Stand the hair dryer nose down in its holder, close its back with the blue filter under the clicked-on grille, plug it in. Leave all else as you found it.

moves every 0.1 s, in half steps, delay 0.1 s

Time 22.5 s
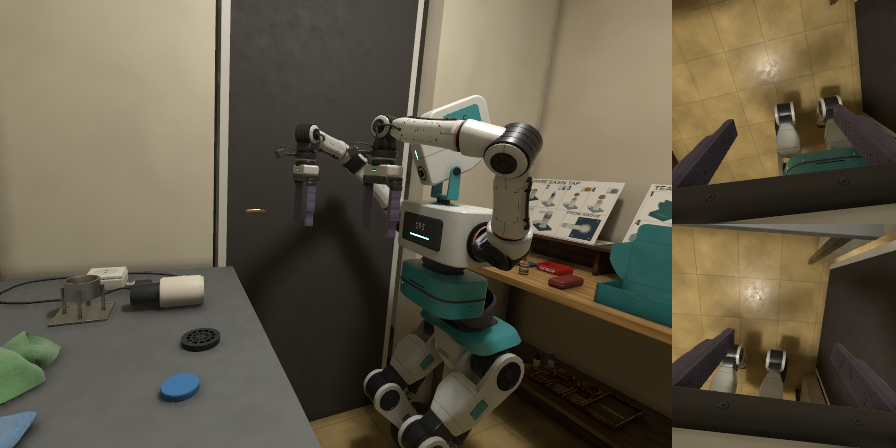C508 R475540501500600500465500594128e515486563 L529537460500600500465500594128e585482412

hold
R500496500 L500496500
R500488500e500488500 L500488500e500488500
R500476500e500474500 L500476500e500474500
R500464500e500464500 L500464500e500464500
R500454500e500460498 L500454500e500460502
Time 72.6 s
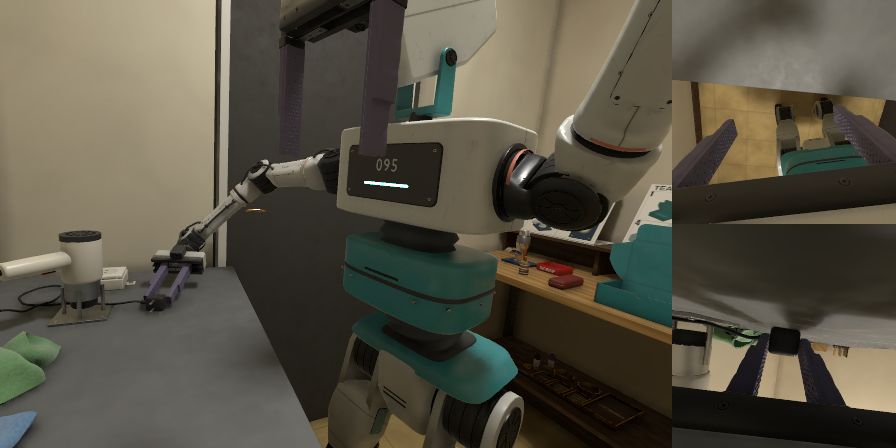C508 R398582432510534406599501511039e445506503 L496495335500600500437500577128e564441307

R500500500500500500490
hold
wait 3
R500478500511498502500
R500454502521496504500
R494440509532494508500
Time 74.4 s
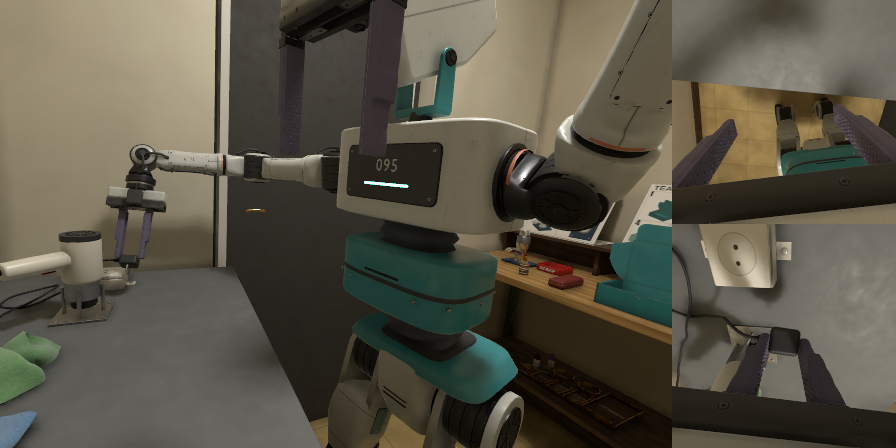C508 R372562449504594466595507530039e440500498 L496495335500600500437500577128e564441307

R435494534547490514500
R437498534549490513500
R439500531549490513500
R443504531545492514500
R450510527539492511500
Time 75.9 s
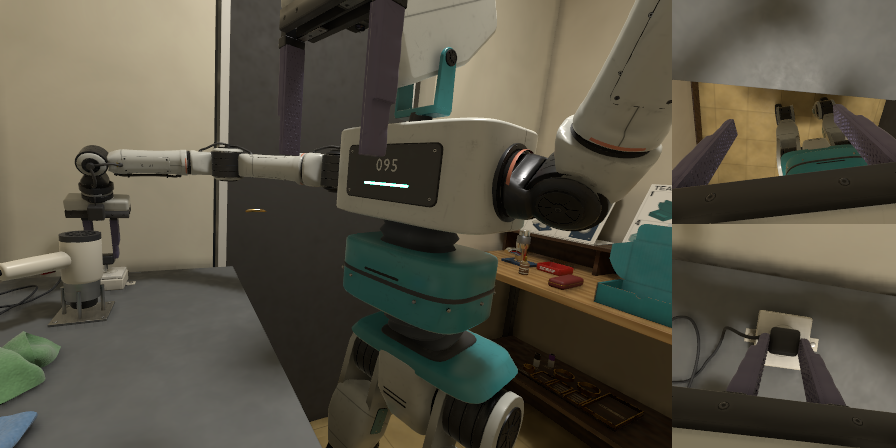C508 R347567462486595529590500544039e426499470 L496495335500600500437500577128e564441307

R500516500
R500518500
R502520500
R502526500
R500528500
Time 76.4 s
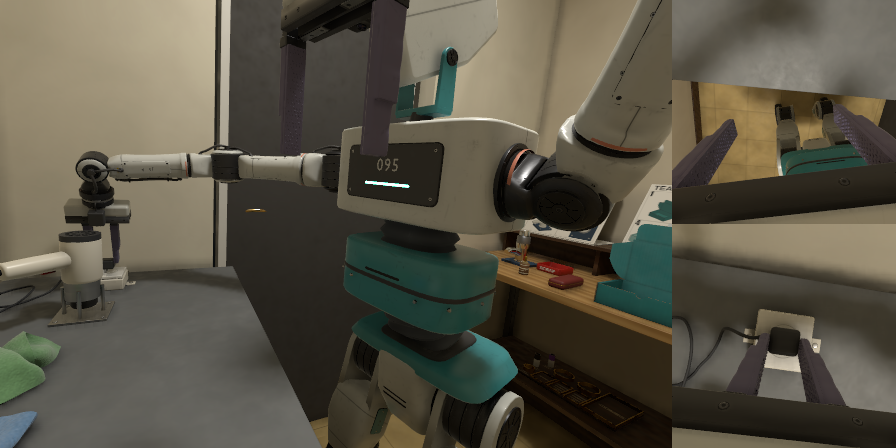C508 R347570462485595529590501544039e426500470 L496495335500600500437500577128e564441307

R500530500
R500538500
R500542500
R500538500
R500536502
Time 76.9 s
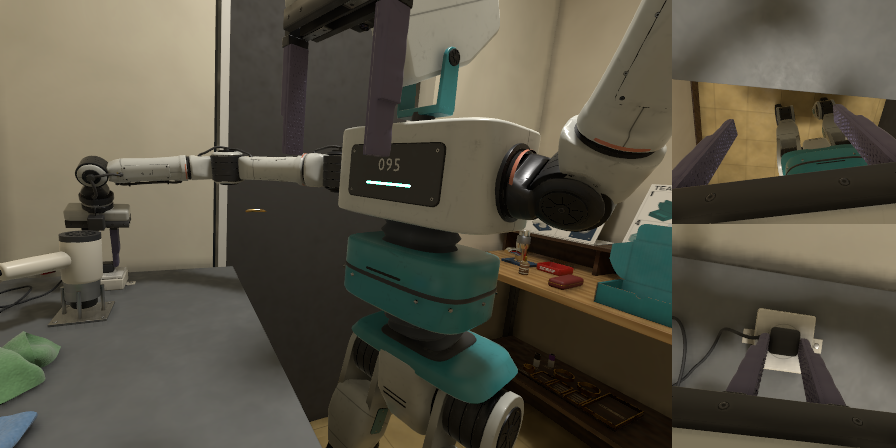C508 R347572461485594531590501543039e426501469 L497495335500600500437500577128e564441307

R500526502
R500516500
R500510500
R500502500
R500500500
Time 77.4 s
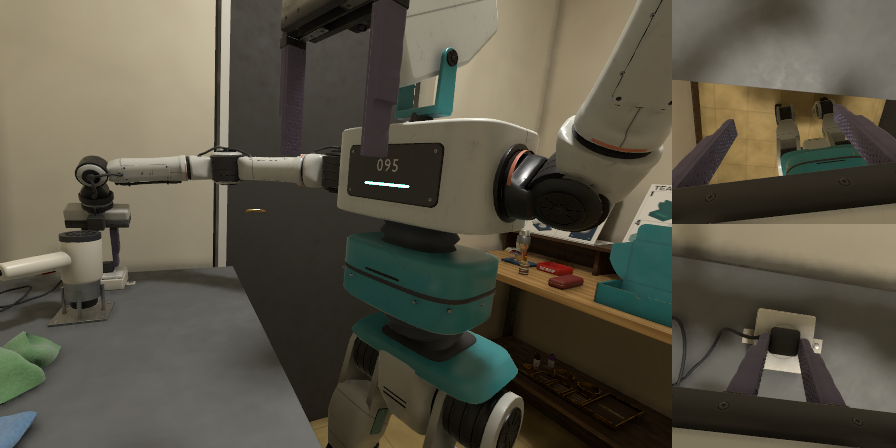C508 R347572461485594530590500543039e426501469 L496495335500600500437500577128e564441307

R500498500
hold
R502496500
hold
hold
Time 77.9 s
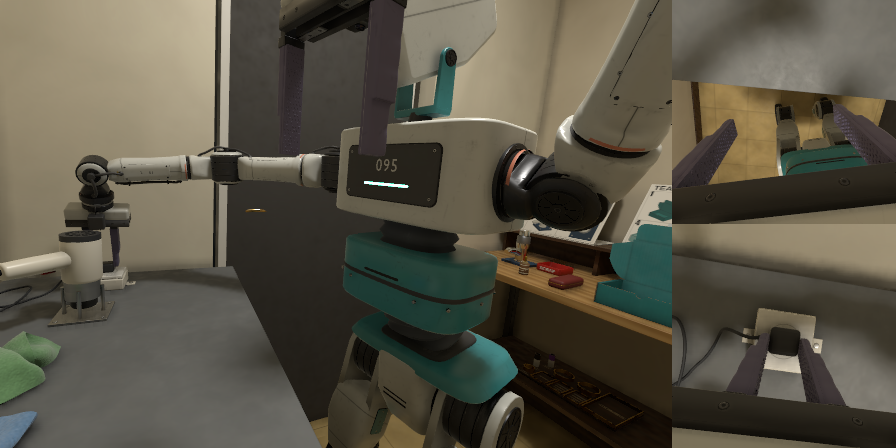C508 R347572462486595529590500544039e426501470 L496495335500600500437500577128e564441307

hold
R502502498502500500500
R502504498504500501521
R502506498
hold
hold
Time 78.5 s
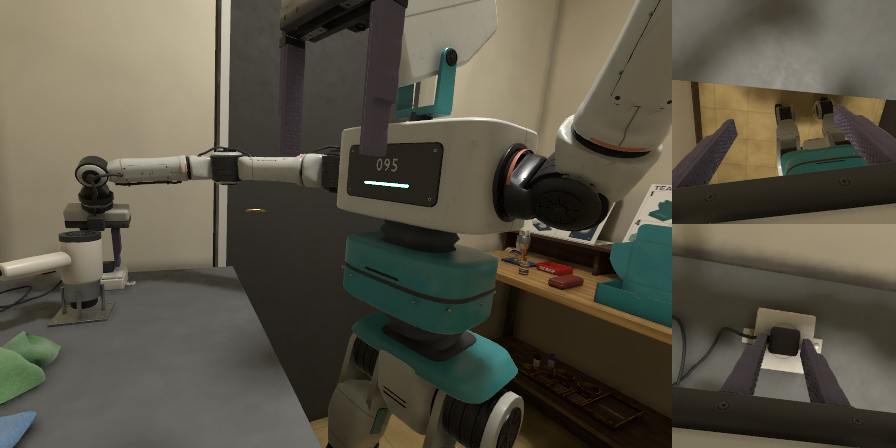C508 R347572461485594531590500544056e426501470 L496495335500600500437500577128e564441307

R500496500
R500474502
R504450501500500500509
R523430502498500498500
R543422504493500495513
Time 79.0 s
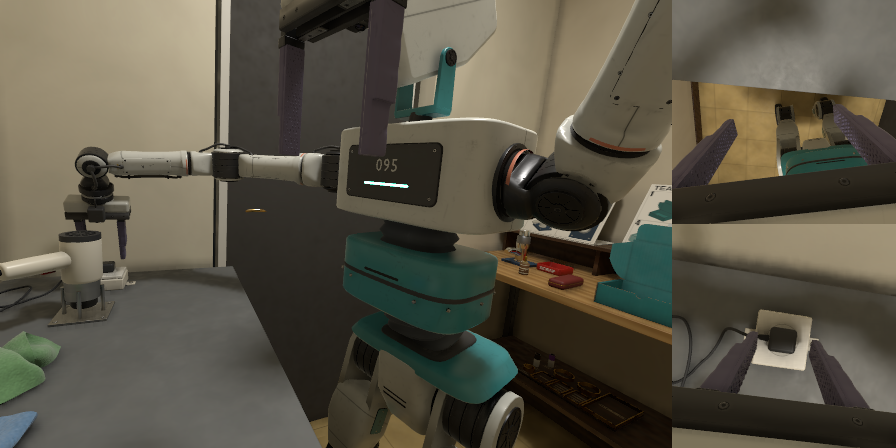C508 R348565461485594530590500544069e426499471 L496495335500600500437500577128e564441307

R570434508489500494500
R591454508484502493512
R599464511484502491500
R595470509484502489506
R574476507486502490500
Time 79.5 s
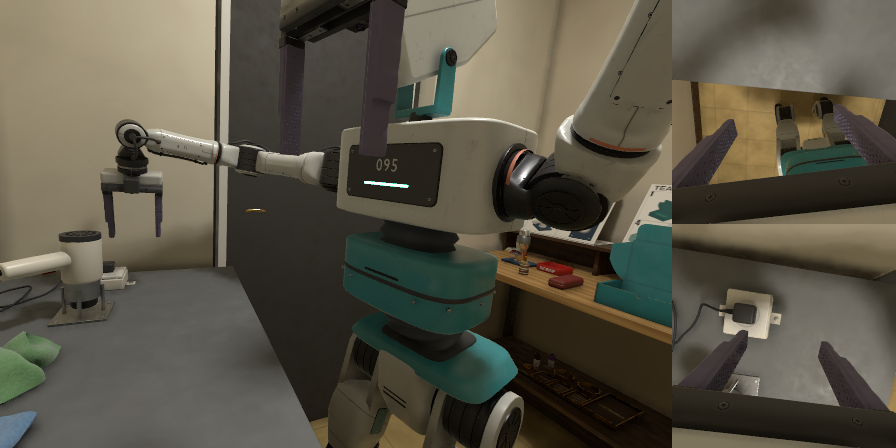C508 R370550463490598519590501543100e436495492 L496495335500600500437500577128e564441307

R554484505491500494500
R529492501495500495500
hold
hold
hold
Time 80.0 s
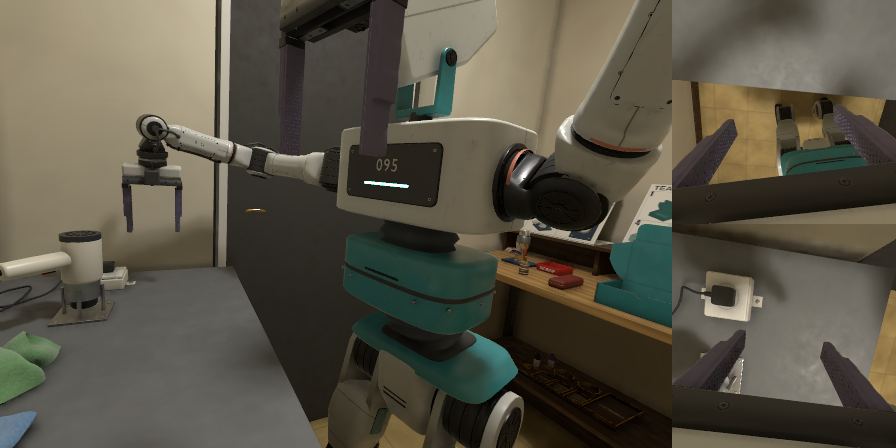C508 R379547464494599513590500543100e442496500 L496495335500600500437500577128e564441307

hold
hold
hold
hold
hold
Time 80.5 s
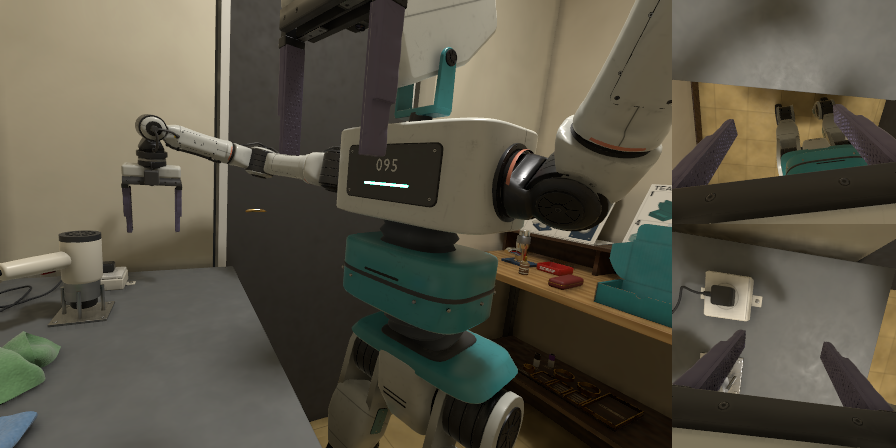C508 R379547464494599513590500543100e442496500 L496495335500600500437500577128e564441307

hold
hold
hold
hold
hold
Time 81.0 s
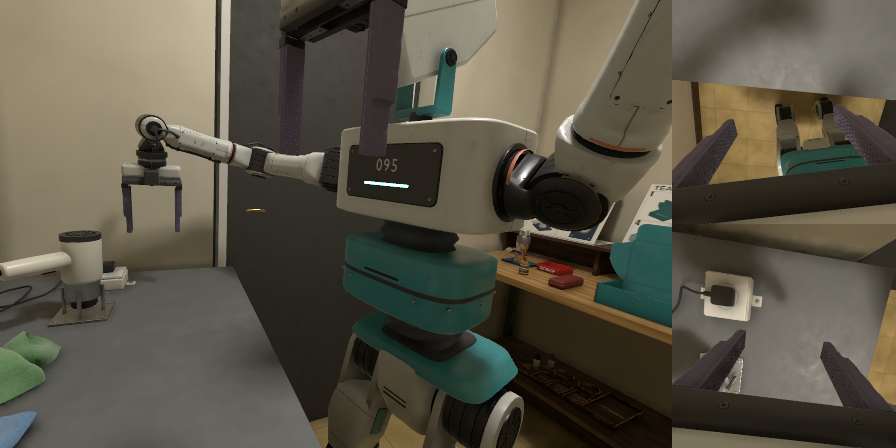C508 R379547464494599513590500543100e442496500 L496495335500600500437500577128e564441307

done
